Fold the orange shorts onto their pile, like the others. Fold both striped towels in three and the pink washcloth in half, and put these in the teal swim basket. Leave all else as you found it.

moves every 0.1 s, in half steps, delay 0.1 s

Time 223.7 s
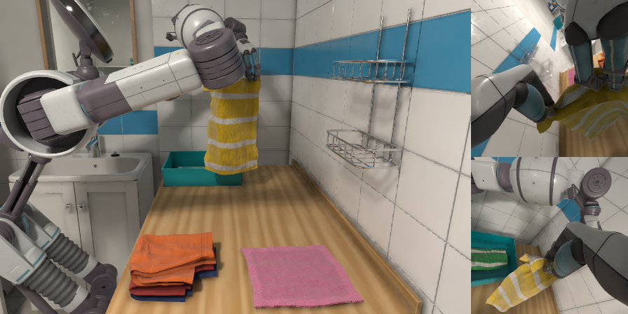C515 R480507594523596513549477584000t521542654i529562655m505563654e489493459 L516509599522597489463518591002t518460653i526439654m506436655e418522676

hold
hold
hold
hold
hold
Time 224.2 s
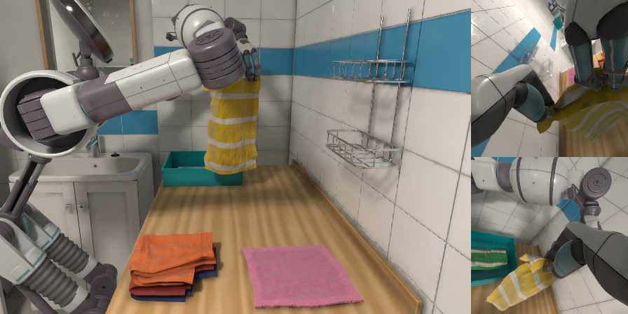C515 R480507594523596513549477584000t521542654i529562655m505563654e489493459 L516509599522597489463518591002t518460653i526439654m506436655e418522676

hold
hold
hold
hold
R498510504 L500510504
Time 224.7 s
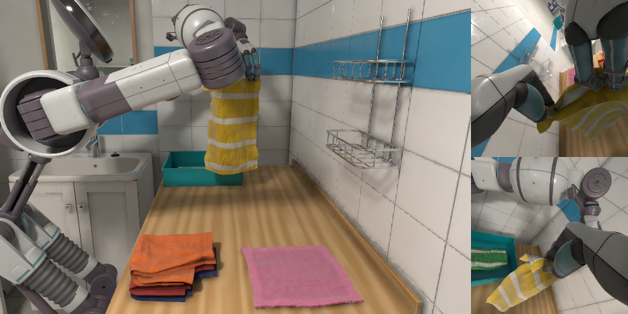C515 R480507594523596513549477584000t521542654i529562655m505563654e489493459 L516509599522597489463518591002t518460653i526439654m506436655e418522676

R498522510 L500522510e486508509
R497532516 L499532514
R497532516 L499532516
R495536512 L499536514
R498538510 L500538510
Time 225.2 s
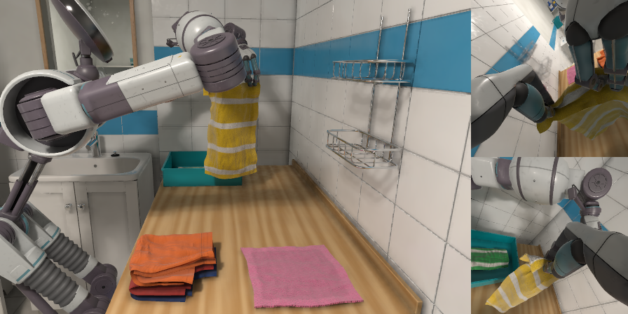C515 R479513597523596513549477584000t521542654i529562655m505563654e490495461 L516515602522597489463518591002t518460653i526439654m506436655e415524678

R498542506500498502500 L500540506
R498542506 L500542504502500502500
R498544504 L502544504
R498544502 L502544500e488514507
R500544496498500502500 L502546496
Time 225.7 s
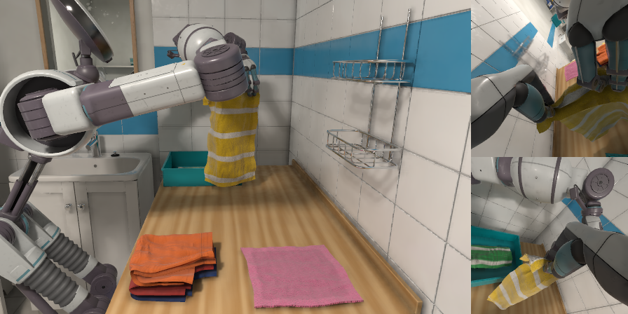C515 R479524599522597513548477585000t521542654i529562655m505563654e492501462 L516525603521597490462517591002t518460653i526439654m506436655e412530679

R501544488498500504500e503518486 L501544488500500502500
R503542476 L503542476
R506542462498500504500 L506542464502500504500
R506544450498498504500 L508546452
R508542446498498504500 L510542446502500504500
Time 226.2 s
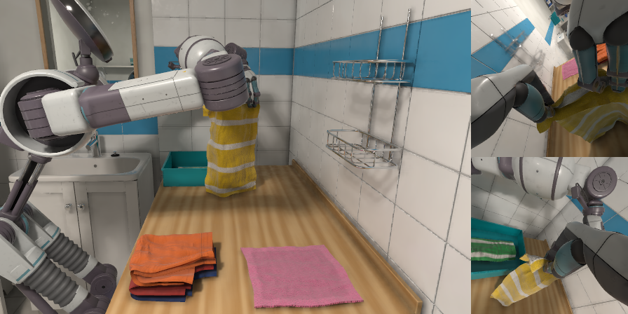C515 R479535593520597512548480585000t521542654i529562655m505563654e492507457 L516537598518598491462516591002t518460653i526439654m506436655e412533680

R508544444498498504500 L508544444
R506544446498500504500 L508544446500500502500
R506546448498500504500 L506546448502500502500
R506546452498500504500 L508544450502498504500e523508485
R506548450496500504500 L508546450e523508485
